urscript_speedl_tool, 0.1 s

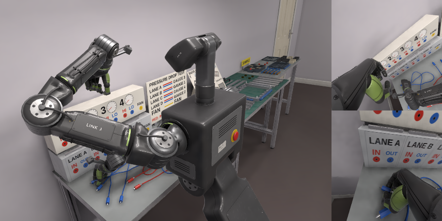R -386 739 831, -42 89 -20, -43 1 90, 3, tips 17 34 107, 18 60 109, 6 43 74, -9 40 66, -21 39 60. L -268 301 836, 0 100 0, 75 0 -67, 4, tips 17 -33 106, 18 -61 108, 6 -44 74, -10 -40 66, -22 -39 60. Base. Camera 738, -3 42 91, 100 6 0

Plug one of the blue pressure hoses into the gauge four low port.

speedl(in_tool([0.000, 0.000, 0.000, 0.00, 0.00, 0.00]), a=5) # right
rq_move(255) # right
set_thumb([0.000, 0.047, -0.019]) # right
set_index([0.010, -0.039, -0.021]) # right
set_middle([0.000, 0.000, -0.017]) # right
set_ring([0.000, 0.000, -0.017]) # right
set_little([0.010, 0.000, -0.017]) # right
speedl(in_tool([0.000, 0.000, 0.000, 0.00, 0.00, 0.00]), a=5) # left
rq_move(243) # left
set_thumb([0.000, 0.000, 0.000]) # left
set_index([0.000, 0.000, 0.000]) # left
set_middle([0.000, 0.000, 0.000]) # left
set_ring([0.000, 0.000, 0.000]) # left
set_little([0.000, 0.000, 0.000]) # left
set_base([0.000, 0.000, 0.00])
